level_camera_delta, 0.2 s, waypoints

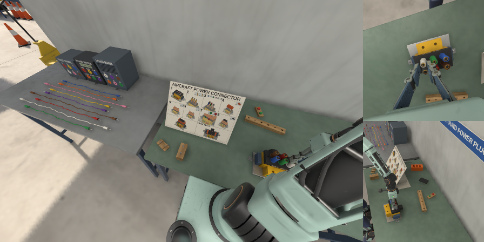R 532 550 176, 0 100 -1, -94 0 33, 23. Base. Camera 699, 0 81 59, 100 0 0

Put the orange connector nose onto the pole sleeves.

R500480510501500501540 B500500500
